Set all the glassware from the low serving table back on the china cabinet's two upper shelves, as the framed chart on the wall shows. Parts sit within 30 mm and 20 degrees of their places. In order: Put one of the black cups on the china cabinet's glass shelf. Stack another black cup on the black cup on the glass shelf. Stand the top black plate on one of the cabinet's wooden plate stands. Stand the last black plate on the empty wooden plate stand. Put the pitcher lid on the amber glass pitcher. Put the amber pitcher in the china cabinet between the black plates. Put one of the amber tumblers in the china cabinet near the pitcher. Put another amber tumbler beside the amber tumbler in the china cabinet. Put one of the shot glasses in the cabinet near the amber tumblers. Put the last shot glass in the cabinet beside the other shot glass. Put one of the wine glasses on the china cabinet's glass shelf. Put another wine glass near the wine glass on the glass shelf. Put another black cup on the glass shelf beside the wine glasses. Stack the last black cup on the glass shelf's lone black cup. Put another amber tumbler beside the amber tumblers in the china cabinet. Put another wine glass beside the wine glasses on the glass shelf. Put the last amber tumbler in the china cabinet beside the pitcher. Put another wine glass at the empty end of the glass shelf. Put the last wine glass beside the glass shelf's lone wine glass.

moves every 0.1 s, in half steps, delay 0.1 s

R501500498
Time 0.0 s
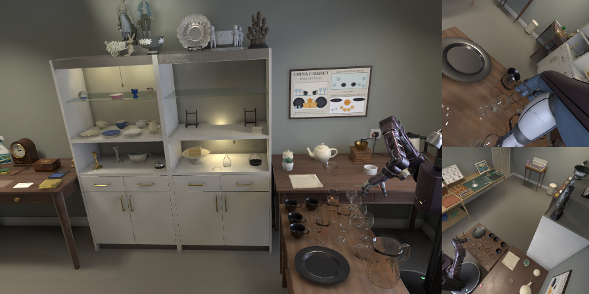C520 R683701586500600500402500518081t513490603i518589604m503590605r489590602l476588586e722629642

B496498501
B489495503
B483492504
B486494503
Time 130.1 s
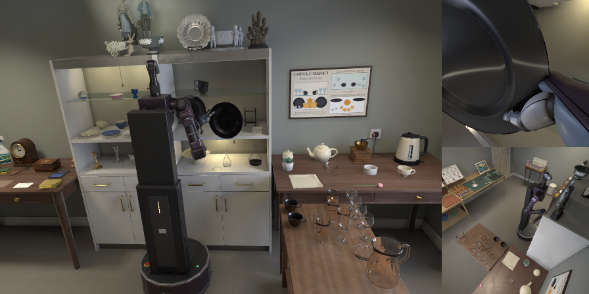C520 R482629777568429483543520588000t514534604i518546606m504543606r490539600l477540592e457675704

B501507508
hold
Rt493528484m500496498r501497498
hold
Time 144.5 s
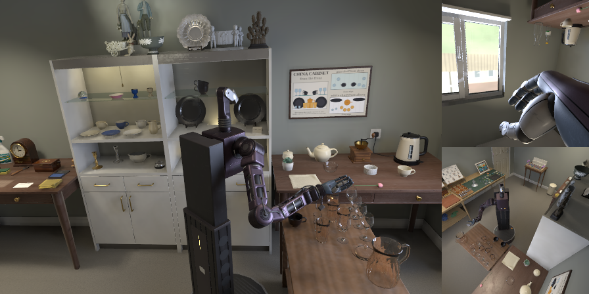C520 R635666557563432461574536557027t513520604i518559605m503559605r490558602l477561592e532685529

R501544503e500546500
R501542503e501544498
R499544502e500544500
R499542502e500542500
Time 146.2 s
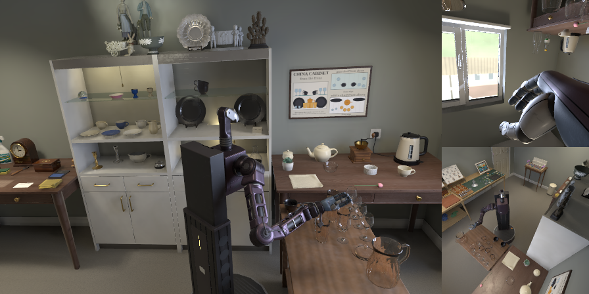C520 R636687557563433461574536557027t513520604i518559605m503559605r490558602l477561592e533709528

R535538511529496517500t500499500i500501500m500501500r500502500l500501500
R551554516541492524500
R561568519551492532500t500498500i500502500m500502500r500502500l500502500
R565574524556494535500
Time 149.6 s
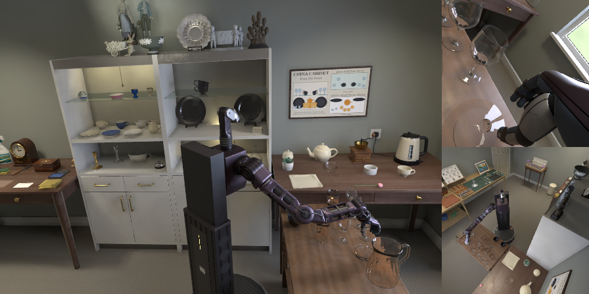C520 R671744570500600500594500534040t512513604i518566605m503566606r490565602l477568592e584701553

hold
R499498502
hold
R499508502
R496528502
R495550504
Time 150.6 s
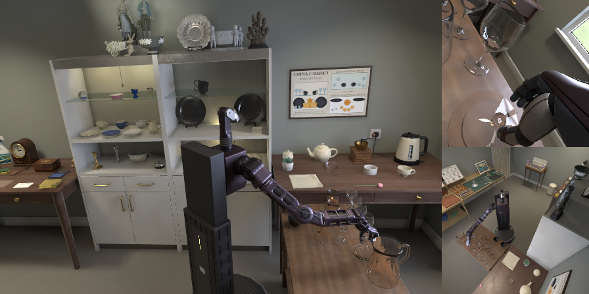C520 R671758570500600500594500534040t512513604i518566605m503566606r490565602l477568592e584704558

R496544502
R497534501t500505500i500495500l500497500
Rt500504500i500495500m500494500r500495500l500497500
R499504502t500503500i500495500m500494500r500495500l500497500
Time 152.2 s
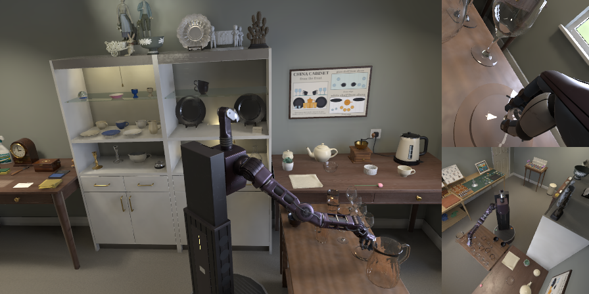C520 R671767570500600500594500534012t512523605i518546607m503548605r490543602l477547592e586704563

R497496501t501508499m500499500
R497476501t501505499
R498452499t501503500i500498500m501497499
R498424499
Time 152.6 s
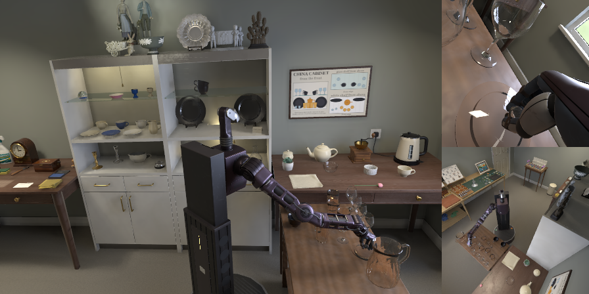C520 R671765570500600500594500534009t513527604i517547605m503550606r490542602l477544592e586704562

R498406499
R497398501
R499398502t499504499
R499400502
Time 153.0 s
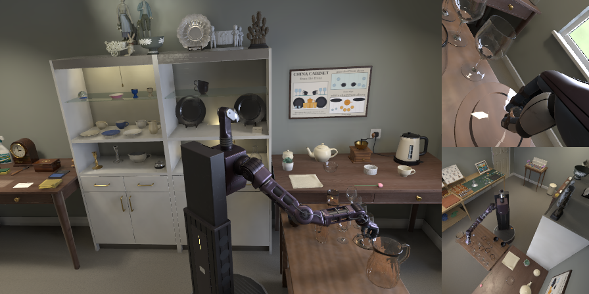C520 R671747570500600500594500534009t514526605i518546606m504549606r490542602l477544592e583703555

R500398500
R498398499
R498398499e517452471
R497400498502502501500e516434456
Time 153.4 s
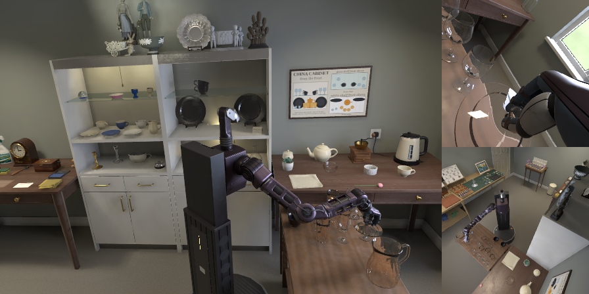C520 R671727570500600500594500534009t513526605i518546606m504549606r490542602l477544592e585697550

R496402491e514418448
R491420460500504500500e498416436
R485446424500508500500e482432436
R481470398500512500500
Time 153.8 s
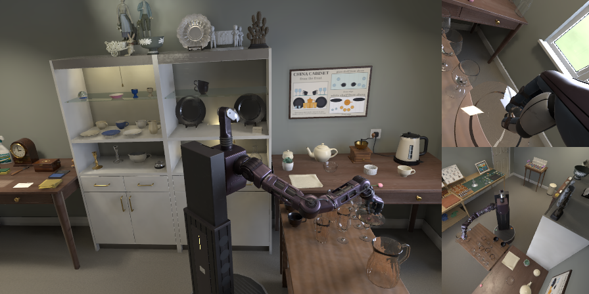C520 R671710565500600500595500532009t513526605i518546606m504549606r490542602l477544592e587683540

R479482386500514500500
R477490385500514500500
R477492382499514502500
R477494382499514502500e476494477
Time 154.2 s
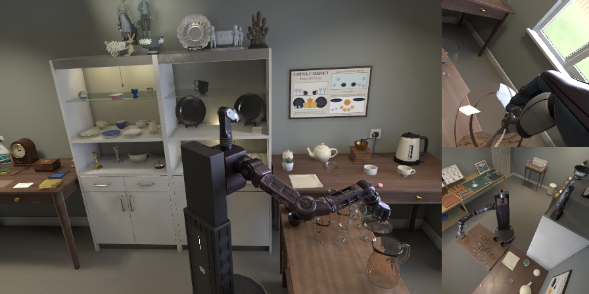C520 R667707543500600500597500523009t513526605i518546606m504549606r490542602l477544592e581678531

R479494381499514502500e483486481
R478492380497514501500e489484484
R478492383497514501500
R476494386497514501500
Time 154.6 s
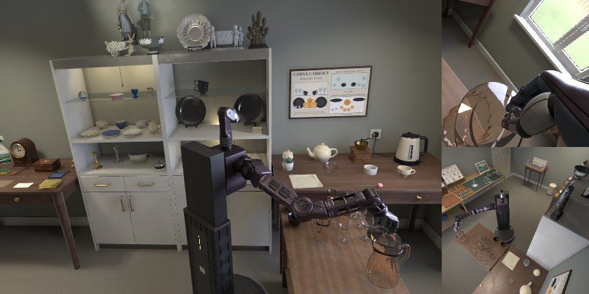C520 R663706519500600500599500514009t513526605i518546606m504549606r490542602l477544592e577677527

R478496392498512499500
R481496410497510501500
R486496434499508502500
R491496464497506501500
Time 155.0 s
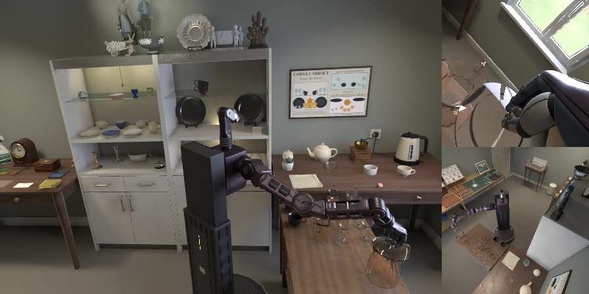C520 R660705499500600501600500507009t513526605i518546606m504549606r490542602l477544592e578672526

R494498487
hold
hold
hold
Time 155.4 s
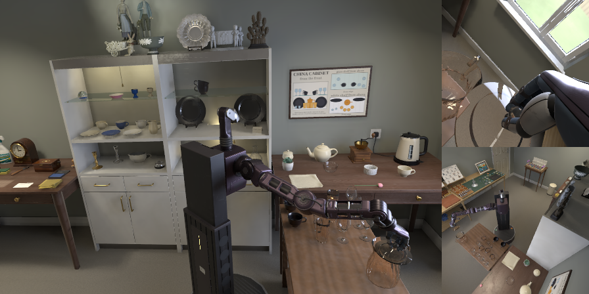C520 R659705496500600500600500505009t513526605i518546606m504549606r490542602l477544592e579669526

hold
hold
R494498506
hold
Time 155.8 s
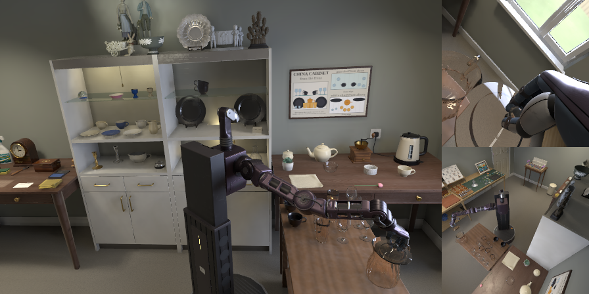C520 R659705496500600500600500505009t513526605i518546606m504549606r490542602l477544592e579669526

hold
hold
R505504524
R512510547
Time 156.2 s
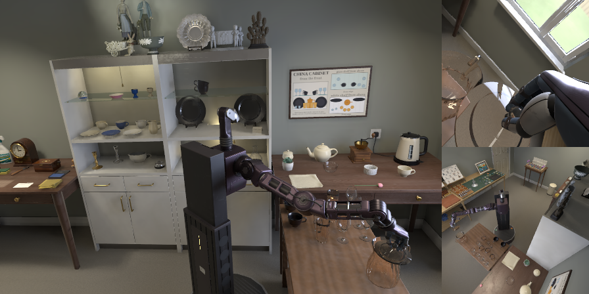C520 R659705496500600500600500505009t513526605i518546606m504549606r490542602l477544592e579669526

R523518572498500499500
R531520590498500496500
R535524602496500495500
R534526604e507514511
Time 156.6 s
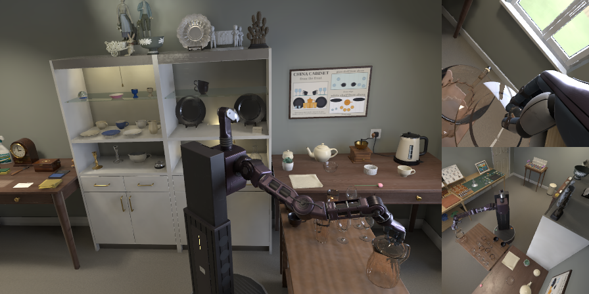C520 R665709510501600498600499505009t513526605i518546606m504549606r490542602l477544592e578675527

R530528587498498496500
R521530566
R513528538
R504526516
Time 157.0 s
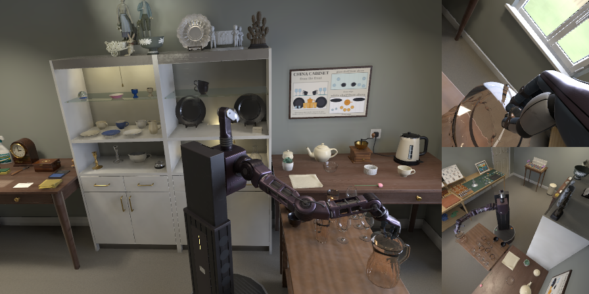C520 R670715526502600496600498505009t513526605i518546606m504549606r490542602l477544592e579678529

R500524504
R496522502
R496514502
hold
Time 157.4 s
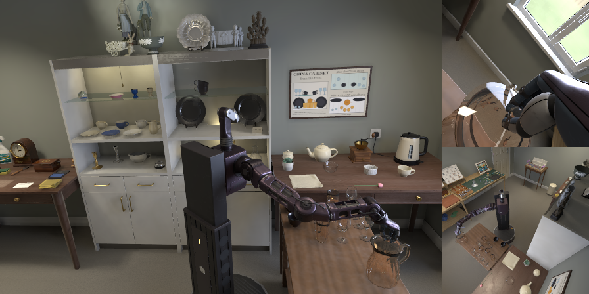C520 R671720527502600496600498505009t513526605i517546606m504549605r490542602l477544592e580680530

hold
R497498501t500503500i500499500
Rt500501500m500499500
Rt500499500i500501500m500501500r500501500l500501500
Rt500497500i500503500m500503500r500504500l500504500
Rt500495500i500506500m500505500r500506500l500505500
R497494501t500485499i500515499m500516499r500519501l499519500
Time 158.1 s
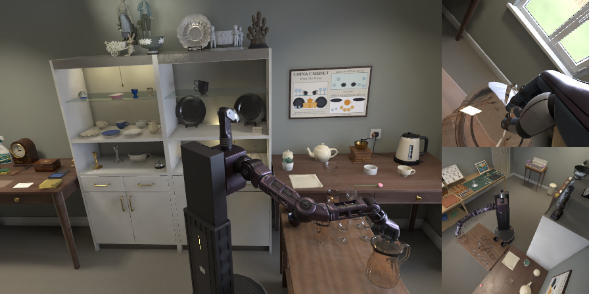C520 R671721527503600496600498505012t513525605i518548606m504551605r490544602l477546592e580680530

R498474503t500490500i500516500m500513500r500516500l500519500
R498448503
R496418502t500499500r500508499l501507499
R495398504
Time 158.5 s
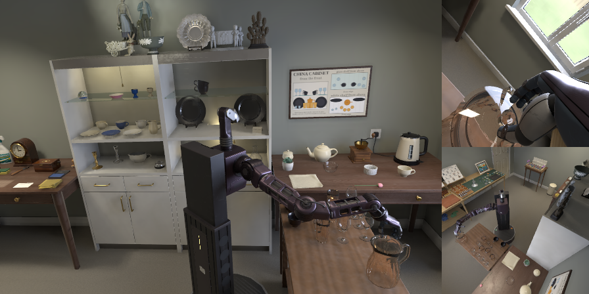C520 R671714527503600496600497505038t513514605i518564606m504564605r490560602l477565592e580678530

R495392504
R496398502
R499416502
R498438503
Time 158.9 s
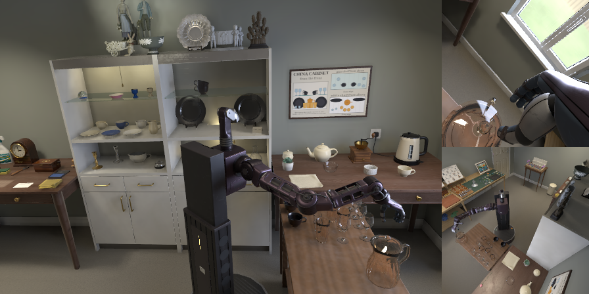C520 R670694527503600496600497505038t513514605i518565606m504565605r490565602l477567592e581670528

R496468502
hold
hold
hold
hold
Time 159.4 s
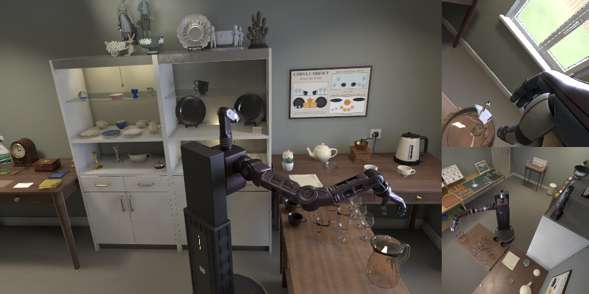C520 R670688527503600496600498505038t513514605i518565606m504565605r490565602l477567592e583665528

hold
R499500502
hold
hold
R497498501
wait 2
B499499500
B494494499
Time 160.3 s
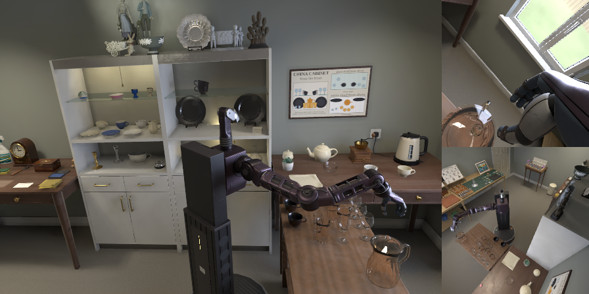C520 R670688527503600496600498505038t513514605i518565606m504565605r490565602l477567592e583665528

B486485497
B476474495
B468465494
B461459494
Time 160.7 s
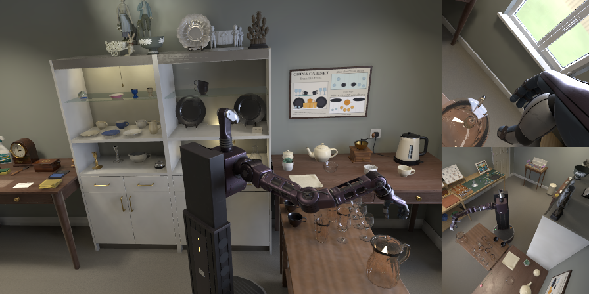C520 R669688518502600496600498505038t513514605i518565606m504565605r490565602l477567592e582665520

B459456493
B459457493
B463460493
B469467494
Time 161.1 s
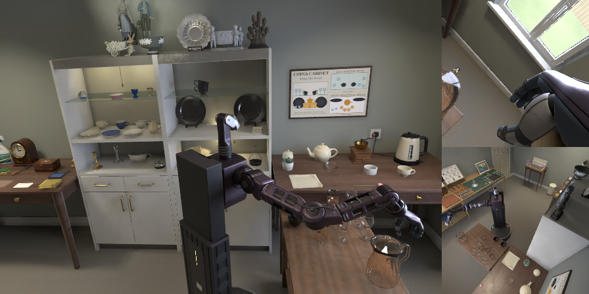C520 R666688489503600496600498503038t513514605i518565606m504565605r490565602l477567592e578665493

B477475496
B486486498
hold
hold
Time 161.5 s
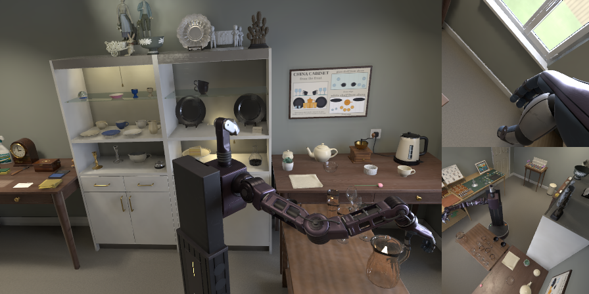C520 R663688471503600497600497501038t513514605i518565606m504565605r490565602l477567592e576665477

hold
hold
hold
hold
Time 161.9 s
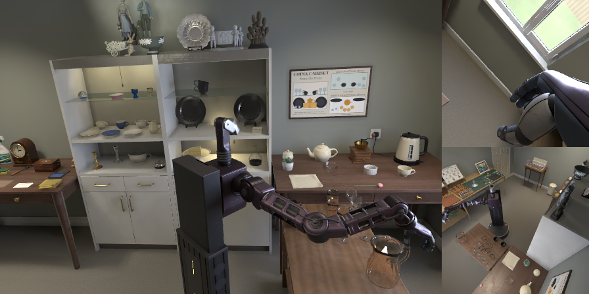C520 R663688472502600496600498501038t513514605i518565606m504565605r490565602l477567592e576665477

hold
hold
hold
hold
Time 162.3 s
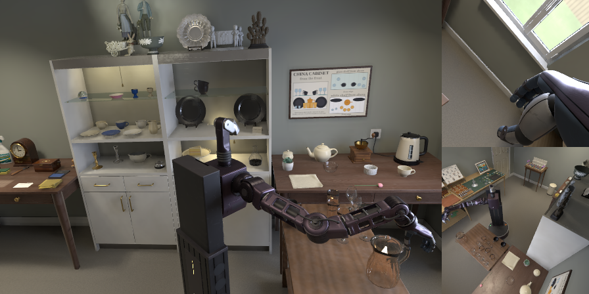C520 R663688472502600496600498501038t513514605i518565606m504565605r490565602l477567592e576665477

R497502501
R496510502e500510500
R498522503e500522500
R498536503e502536501
R499548502e500544500
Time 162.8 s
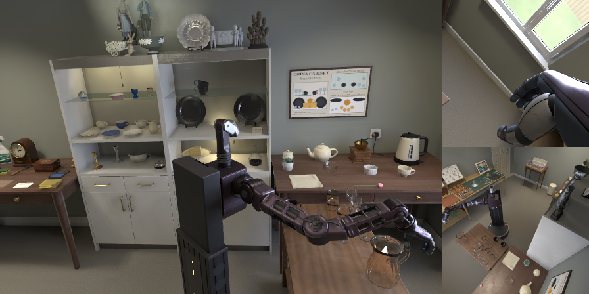C520 R663691472502600496600498501038t513514605i518565606m504565605r490565602l477567592e576667477

R499552502e500550500
R497552501e500550500
R496546502e500546500
R496540502e500540500
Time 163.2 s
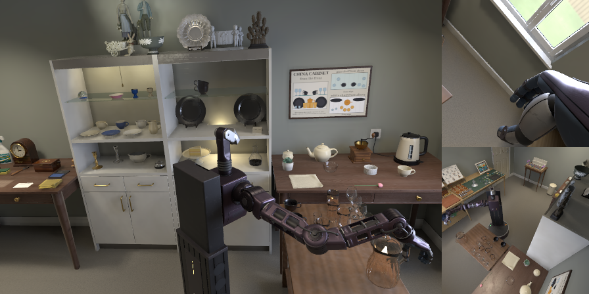C520 R663702472502600496600498501038t513514605i518565606m504565605r490565602l477567592e576677477

R498538503e500538500
R499540502e502540501
R499542502e502542501
R497542501e500542500
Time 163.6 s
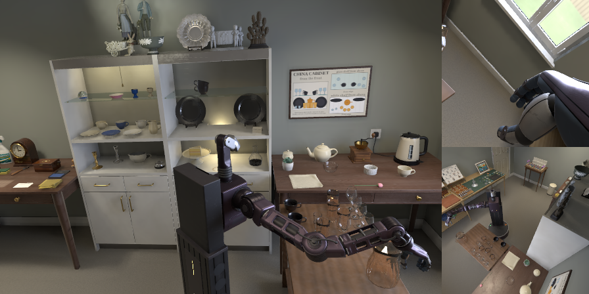C520 R663710472502600496600498501038t513514605i518565606m504565605r490565602l477567592e575685477

R497538501e500540500
R496542502e500542500
R498538503e500538500
R499538502e500538500
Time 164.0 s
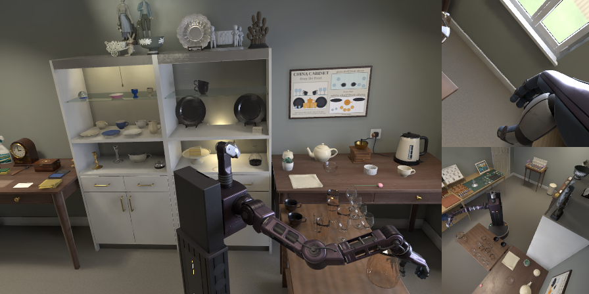C520 R663719472502600496600498501038t513514605i518565606m504565605r490565602l477567592e575694477

R499538502e502540501
R499534502e502538501
R498522503e502528501
R496508502
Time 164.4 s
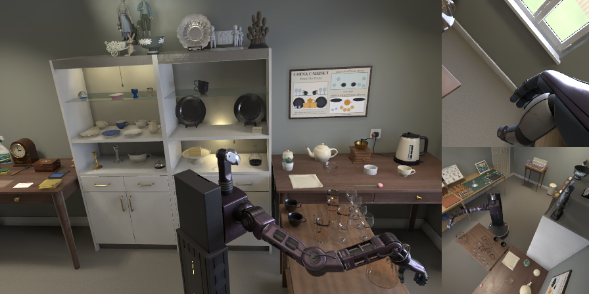C520 R663726472502600496600498501038t513514605i518565606m504565605r490565602l477567592e576702477

hold
R497500501
hold
hold
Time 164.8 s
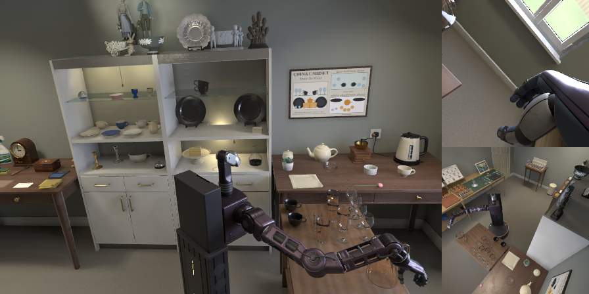C520 R663726472502600496600498501038t513514605i518565606m504565605r490565602l477567592e576704477

R498498503503500499500r500501500
R499488513512502500500t500492500i500508500m500508500r500508500l500506500
R501474526526504499500t500495500i500505500m500505500r500505500l500505500
R502458540540506498500t500484500i500516500m500516500r500516500l500512498
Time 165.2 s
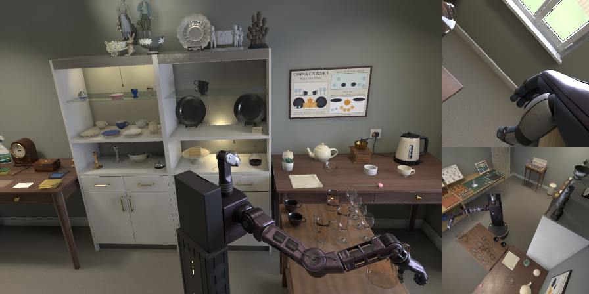C520 R664725473502600501600498501045t513511605i518568606m504568606r490569602l477570592e576703477

R503446550555506497500t500492501i500508501m500504500r500504500l500504500
R505440559565506496500t500487500i500513500m500514500r500513500l500509497
R505436563568508496500i500506499m500508499r500507500l500507497
R504436565569508497500t500486496i500516494m500517497r500519496l499514492
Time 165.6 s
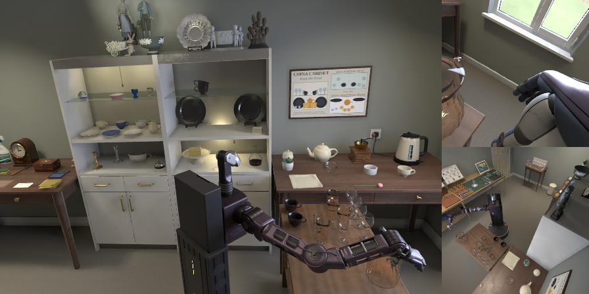C520 R665714484505592539600497495071t513497605i518582606m504580606r490580602l477579590e577699478

R504440565569508497500t500492498i500509497m500508499r500508500l499509495e500506500
R504452568568508498500t500488494i500514492m500513494r500514494l500512491e501524503
R504472568562508497500t500483491i500517488m500516490r500516489l498517485
R504520560541504497500t502482487m500515490
